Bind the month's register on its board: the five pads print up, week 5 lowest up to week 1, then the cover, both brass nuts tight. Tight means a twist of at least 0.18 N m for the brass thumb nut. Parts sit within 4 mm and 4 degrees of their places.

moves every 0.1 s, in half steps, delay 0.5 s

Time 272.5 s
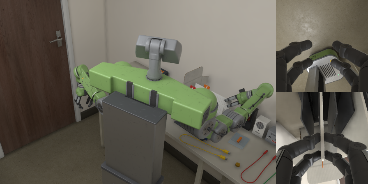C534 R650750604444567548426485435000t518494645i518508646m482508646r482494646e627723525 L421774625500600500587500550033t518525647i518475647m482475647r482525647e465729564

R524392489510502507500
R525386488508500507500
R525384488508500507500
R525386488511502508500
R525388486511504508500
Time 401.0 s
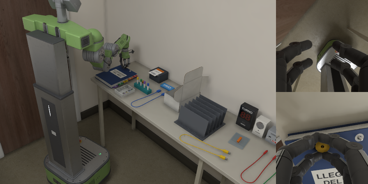C534 R482788788500600500551500414000t519492647i518500642m482505645r482496646e459715715 L345783794500600500600500492033t518525647i518475647m482475647r482525647e356740720

R500500496500482500500t500513492i500489494m500483490r500517490
R500500496500460500500t500498498i500508502m500503499r500497499
R500500496500436500500t500492500i500515504m500511501r500490500
R500498496500410500500i500516504
R500498496500392500500t500493502i500515504r500493501
R499498498500384500500i500507502
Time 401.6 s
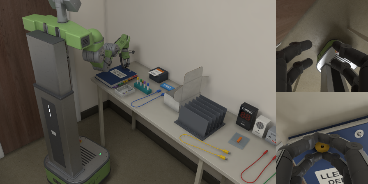C534 R482788788500600500548500412000t519493646i518500642m482505645r482495646e459715715 L345783794500600500600500492033t518525647i518475647m482475647r482525647e356740720

R499498498500382500500i500501501
R501498497500382500500
R501498497500382500500i500498499
R500500496500382500500
R500498496500382500500
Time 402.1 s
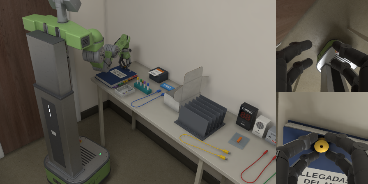C534 R483788788500600500594500465015t519485646i518516647m482515646r482486646e459719714 L345783794500600500600500492033t518525647i518475647m482475647r482525647e356740720

R501498497500384500500
R501498497500384500500
R499498498500382500500
R499498498500382500500
R501498497500382500500
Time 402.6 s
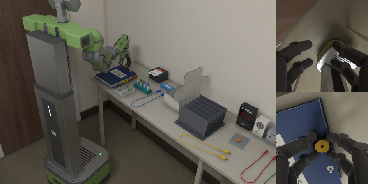C534 R482788788500600500578500563015t519484647i518515646m482515646r482485646e459723714 L345783794500600500600500492033t518525647i518475647m482475647r482525647e356740720

R501498497500382500500
R501498497500382500500
R501498497500382500500
R500500496500384500500
R498498496500384500500
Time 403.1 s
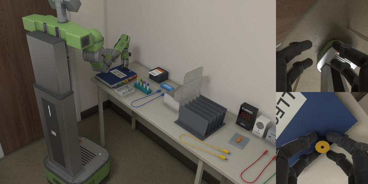C534 R482788788500600500496500600015t519484647i518515646m482515646r482485646e459726714 L345783794500600500600500492033t518525647i518475647m482475647r482525647e356740720

R498498496500382500500
R499498498500382500500
R501500497500382500500
R501498497500382500500
R501498497500382500500
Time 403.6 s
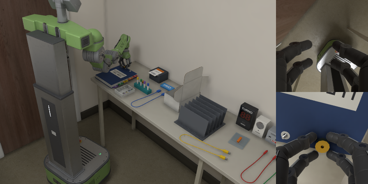C534 R483788788500600500407500538015t519484647i518515646m482515646r482485646e459730714 L345783794500600500600500492033t518525647i518475647m482475647r482525647e356740720

R500498496500384500500
R500498496502388499500
R501498497502394499500
R499500498500412500500
R499498498500436500500
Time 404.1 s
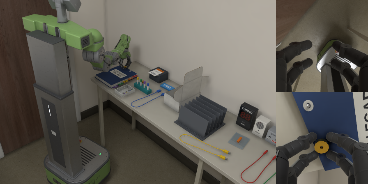C534 R483788788500600500421500439015t519484647i518515646m482515646r482485646e459732715 L345783794500600500600500492033t518525647i518475647m482475647r482525647e356740720

R498498496500466500500
hold
hold
R501498497
Rt500503500i500498500m500498500r500502500
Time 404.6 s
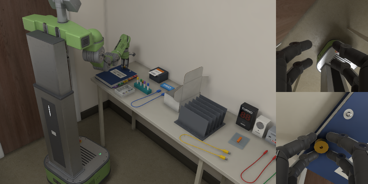C534 R483788788500600500492500400015t519484647i518515646m482515646r482485646e459734715 L345783794500600500600500492033t518525647i518475647m482475647r482525647e356740720

Rt500505500i500496500m500495500r500504500
Rt500505500
Rt500505500i500496500m500495500r500504500
Rt500505500i500496500m500495500r500504500
Rt500505500i500496500m500495500r500504500
Rt500505500i500496500m500495500r500504500
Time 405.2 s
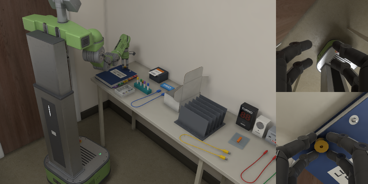C534 R482788788500600500507500400013t519486647i518514646m482515646r482486646e459734715 L345783794500600500600500492033t518525647i518475647m482475647r482525647e356740720

R501498497500512500500i500495500m500496500r500504500
R500498496500528500500t500503499i500496499m500496499r500503499
R498498496500556500500t499512494i500484492m500484492r500516492
R498500496500580500500t499517491i500477488m500477487r500523488
R499500498502600499500i500479489m500479488r500521489
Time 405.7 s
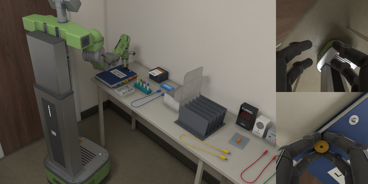C534 R482788788500600500507500400000t519493647i518509646m482507647r482492646e459734715 L345783794500600500600500492033t518525647i518475647m482475647r482525647e356740720

R501498497502612499500t500518490i500477487m500475486r500524487
R501498497500618500500t500520488i500473484m500472483r500526484
R501498497501620502500t500523487i500470481m500469480r500530481
R501498497500620500500t499525484i500467477m500466476r500533477
R500498496500620500500t499527482i500464474m500463473r500535474
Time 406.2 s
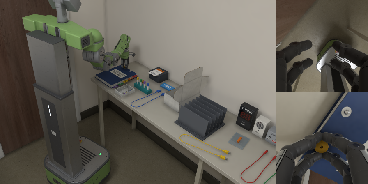C534 R482788788500600500463500407000t519495647i518506646m482505646r482495646e459733715 L345783794500600500600500492033t518525647i518475647m482475647r482525647e356740720

R500498496500620500500
R500498496500620500500e503490501
R502498495500620500500r500535475
R500498496500620500500
R500498496500620500500
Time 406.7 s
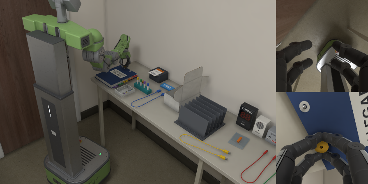C534 R482788788500600500403500474000t519496646i518506646m482505646r482496646e459730714 L345783794500600500600500492033t518525647i518475647m482475647r482525647e356740720

R500498496500620500500
R500498496500620500500
R500498496500620500500
R500498496502620499500
R500498496502620499500
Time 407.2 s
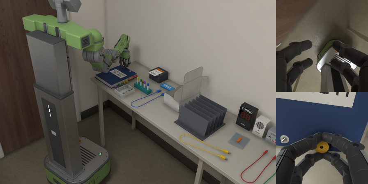C534 R482788788500600500438500578000t519496646i518506646m482505646r482496645e459726714 L345783794500600500600500492033t518525647i518475647m482475647r482525647e356740720

R498498496501620502500t500525483i500465475
R499496498501620502500r500532476
R501498497500620500500t500520488i500472483m500470481r500526483
R501498497500620500500t500518489i500476485m500473483r500523485
R498498496500620500500i500475485m500472483
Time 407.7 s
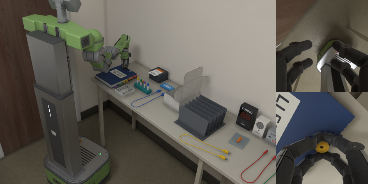C534 R483788788500600500528500596000t518498646i518505645m482505646r482496645e459721714 L345783794500600500600500492033t518525647i518475647m482475647r482525647e356740720

R498498496500620500500t499521487i500472482m500468479r500527482
R499498498500616500500t499521488i500473483m500469480r500526484
R501498497500608500500t500521488i500472482m500469480r500526483
R500498496500588500500t500520488i500474484m500470481r500524485
R500498496500566500500t500519489i500476485m500472482r500522486
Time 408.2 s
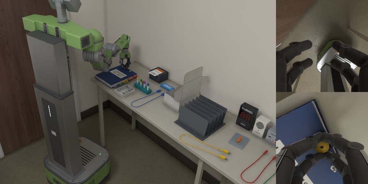C534 R483788788500600500599500512000t519497646i518504645m482506647r482497645e459715715 L345783794500600500600500492033t518525647i518475647m482475647r482525647e356740720

R500500496500536500500m500471482
Rt499521488i500474484m500469480r500524485
hold
Rt499525485i500471480m500465476r500527482
R500498496t500525484i500469479m500464475r500528481
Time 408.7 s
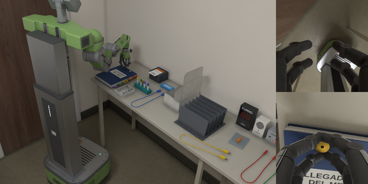C534 R482788788499600500571500430000t519496646i518504645m482506647r482498644e459715715 L345783794500600500600500492033t518525647i518475647m482475647r482525647e356740720

R500494496t500517489i500479487m500473483r500519488
R500486496t500500496i500498497m500494494r500499498
R500474496t500488499i500513501m500509498r500485502
R503462492502494499500t500488501i500514502m500511500r500484503
R509464482499480498500
R519470474497464499500t500496501m500506501
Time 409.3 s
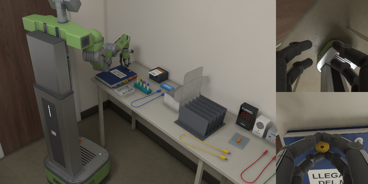C534 R482788788499600500563500423000t519495647i518504645m482507648r482498644e459715715 L345783794500600500600500492033t518525647i518475647m482475647r482525647e356740720

R531478461497444499500
R537482452497430499500
R541488446496420500500i500501500
R538490449496418500500
R534494455497416499500
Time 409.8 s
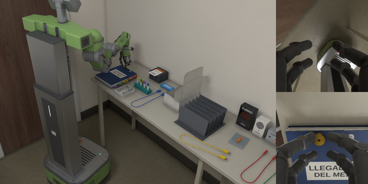C534 R484781785500600499573499432019t519482647i518517647m482517647r482483646e459714712 L345783794500600500600500492033t518525647i518475647m482475647r482525647e356740720

R529496462497416499500
R525498468498416501500
R522498472498416501500
R521500475501416502500
R521500475501414502500
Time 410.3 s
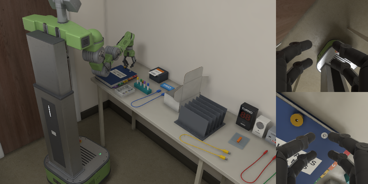C534 R493778775502600498599498486021t519482647i518518647m482518647r482482647e462717705 L345783794500600500600500492033t518525647i518475647m482475647r482525647e356740720

R521500475499414503500
R521500475498416501500
R522502472498416501500
R527504468501416502500
R533508458499416503500
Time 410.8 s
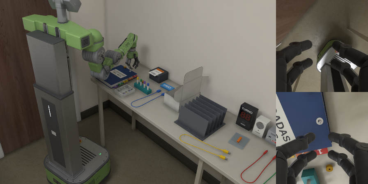C534 R500778767502600500578498563021t519482647i518518647m482518647r482482647e464724699 L345783794500600500600500492033t518525647i518475647m482475647r482525647e356740720

R542514447498416501500
R550522437498416501500
R556526430500418500500
R552524432500426500500
R543522440500438500500
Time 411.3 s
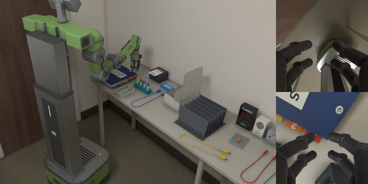C534 R506779761501600501521499598021t519482647i518518647m482518647r482482647e466728695 L345783794500600500600500492033t518525647i518475647m482475647r482525647e356740720

R532514459498456501500
R520508473497474499500
R509502487499488498500
hold
hold
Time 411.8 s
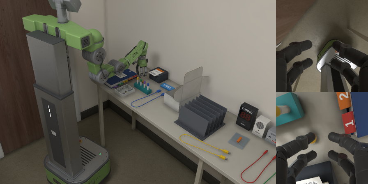C534 R520785744500600501449499586021t519482647i518518647m482518647r482482647e470737686 L345783793500600500600500492033t518525647i518475647m482475647r482525647e356740720

hold
hold
hold
R498500501
Re510534511
hold
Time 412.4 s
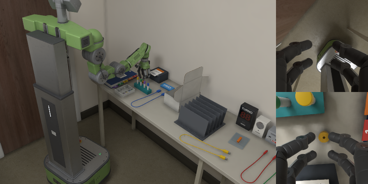C534 R522786740500600500439500579021t519482647i518518647m482518647r482482647e471739684 L345783794500600500600500492033t518525647i518475647m482475647r482525647e356740720

hold
R498504501
R498512501
R498524501
R496530502
R496534502
R498530501
R499522498
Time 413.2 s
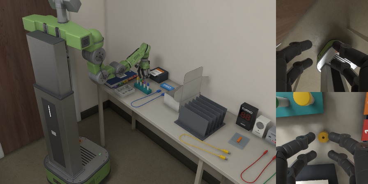C534 R522787741500600500439500579021t519482647i518518647m482518647r482482647e471739685 L345783794500600500600500492033t518525647i518475647m482475647r482525647e356740720

R499512498
R499506498
hold
hold
hold
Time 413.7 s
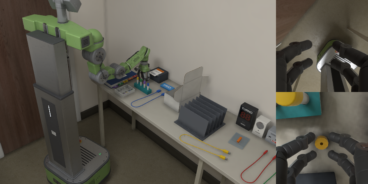C534 R522795742500600500439500579021t519482647i518518647m482518647r482482647e471743685 L345783794500600500600500492033t518525647i518475647m482475647r482525647e356740720

Rt500505500i500495500m500495500r500505500
hold
Rt500505500i500495500m500495500r500505500
Rt500505500i500495500m500495500r500505500
Rt500505500i500495500m500495500r500505500
Rt500505500i500495500m500495500r500505500
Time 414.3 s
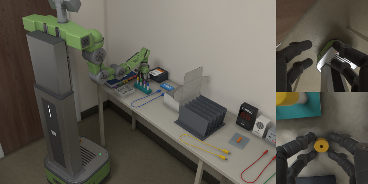C534 R522796742500600500439500579021t519482647i518518647m482518647r482482647e471743685 L345783794500600500600500492033t518525647i518475647m482475647r482525647e356740720

Rt500505500i500495500m500495500r500505500
Rt500505500i500495500m500495500r500505500
Rt500503498i500495498m500496498r500504498
Rt500513493i500481490m500481490r500519490
Rt499522487i500468480m500469480r500531480
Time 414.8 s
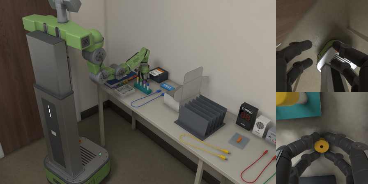C534 R522796742500600500439500579003t519491647i518510647m482510647r482490647e471743684 L345783794500600500600500492033t518525647i518475647m482475647r482525647e356740720

Rt499527483i500463474m500464474r500537474
Rt499524485m500467476r500534476
Ri500466476
hold
R499496498
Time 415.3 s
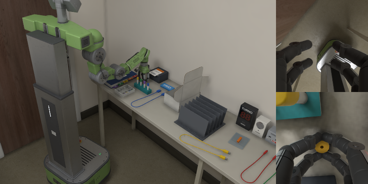C534 R522796742500600500439500579000t519497645i518504645m482503645r482497645e471743684 L345783794500600500600500492033t518525647i518475647m482475647r482525647e356740720

R499490498
R499478498500498500500
R498466501t500524484
R492460506500488500500
R483456515500474500500m500468477
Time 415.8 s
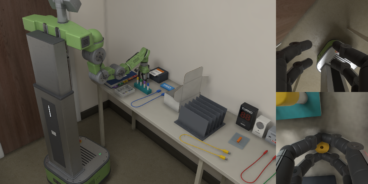C534 R522796742500600500439500579000t519497645i518504645m482503644r482497645e471743684 L345783794500600500600500492033t518525647i518475647m482475647r482525647e356740720

R471460527500456500500
R462462537499440498500
R455468545497428499500
R455472545497422499500
R459478539498418501500r500535474
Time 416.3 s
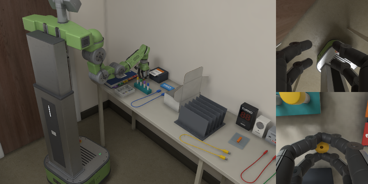C534 R520788743500600500432500574000t519497645i518503645m482502644r482496645e470740686 L345783794500600500600500492033t518525647i518475647m482475647r482525647e356740720

R464482532501418502500
R470488525501418502500
R475494518499418503500
R479496516499418503500
R479498516500418504500
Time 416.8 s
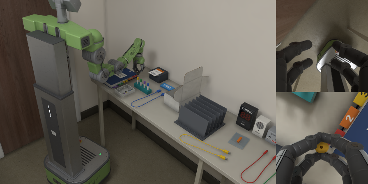C534 R511781753502600499404502527000t519497645i518503645m482502644r482496646e468737691 L345783794500600500600500492033t518525647i518475647m482475647r482525647e356740720

R477498517500418504500e496496515
R475498518499418503500e493494514
R473498522501418502500
R468500526503418501500
R464500528502418499500e486502518
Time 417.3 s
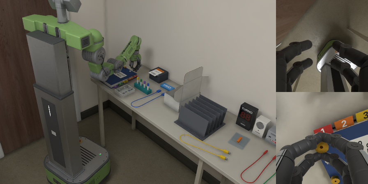C534 R503779760500600499414499449000t519497645i518503645m482502644r482495646e466737696 L345783794500600500600500492033t518525647i518475647m482475647r482525647e356740720

R460500532502418499500
R462500531502424499500
R466498527504436500500
R474498519504452500500
R484498512503468501500
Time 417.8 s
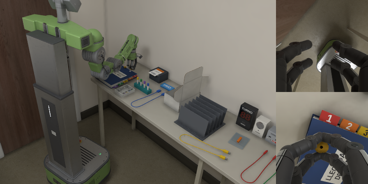C534 R497779766499600499463498407000t519497645i518503645m482502644r482495646e464737699 L345783794500600500600500492033t518525647i518475647m482475647r482525647e356740720

R491500504500482500500
R497498499500492500500
hold
R501498497
hold
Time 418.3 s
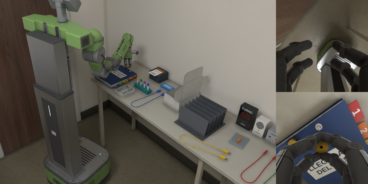C534 R488779773500600500518500402000t519497645i518503645m482501644r482495646e461738703 L345783794500600500600500492033t518525647i518475647m482475647r482525647e356740720

R502500499
R506502499
R513506500
R522512501
R525516502e513496505
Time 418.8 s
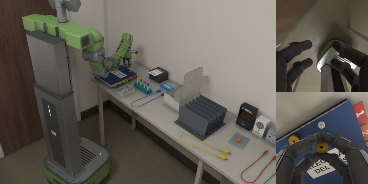C534 R488779773500600500524500403000t519497645i518504645m482501643r482495646e460738704 L345783794500600500600500492033t518525647i518475647m482475647r482525647e356740720

R523516502
R518516500i500466475
R508516498m500470479
R501514497
R498514496
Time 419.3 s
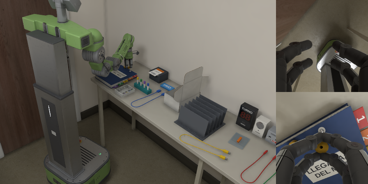C534 R491782774500600500524500403000t519498645i518504645m482501643r482494647e462738705 L345783794500600500600500492033t518525647i518475647m482475647r482525647e356740720

R499512498
R499512498
R501508497r500538472
hold
hold
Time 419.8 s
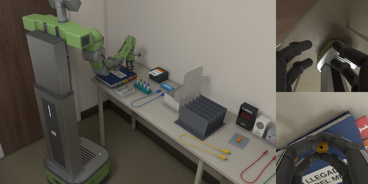C534 R494786775500600500524500403000t519498645i518504645m482501643r482494647e463739705 L345783794500600500600500492033t518525647i518475647m482475647r482525647e356740720

hold
hold
hold
R499494498t499519489i500468478m500474483r500535476
R499490498t499515492i500473484m500480488r500529482
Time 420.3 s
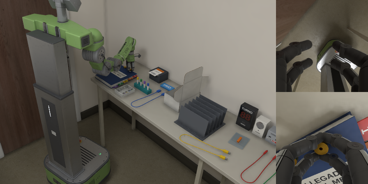C534 R494788775500600500524500403000t519498644i518505646m482500643r482493647e463740705 L345783794500600500600500492033t518525647i518475647m482475647r482525647e356740720

R499484498
R498480496
R494476496i500471482m500479488r500531481
R491478495t499517490i500470481m500478487r500531480
R486480493i500469480r500532479
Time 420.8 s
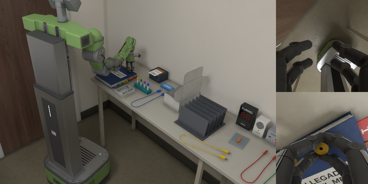C534 R494787775500600500524500403000t519498644i518506647m482500643r482492648e463739705 L345783794500600500600500492033t518525647i518475647m482475647r482525647e356740720

R481482493t499518490m500477486r500533479
R480484494t499519489i500468479m500476485r500533478
R481486493i500467478r500534477
R486490493t499520488m500475484r500535477
R489494496i500466477
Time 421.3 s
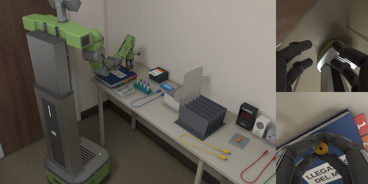C534 R493783774500600500524500403000t519498645i518507647m482500643r482492648e463738705 L345783794500600500600500492033t518525647i518475647m482475647r482525647e356740720

R495496498t499520487i500465476m500474483r500536475
Rt499521487m500473482
Ri500464475r500537474
Rt499522486i500464474m500472481
R500498496i500463474r500538473
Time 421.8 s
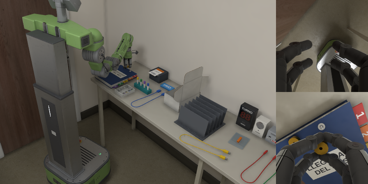C534 R488780773500600500524500403000t519498645i518507647m482500643r482492648e460738704 L345783794500600500600500492033t518525647i518475647m482475647r482525647e356740720

Ri500463473m500471480r500539472
R503500496t499523485i500462472m500471479r500539471
R506502499
R513506500
R523510502
R528516503e513492505
R528516503
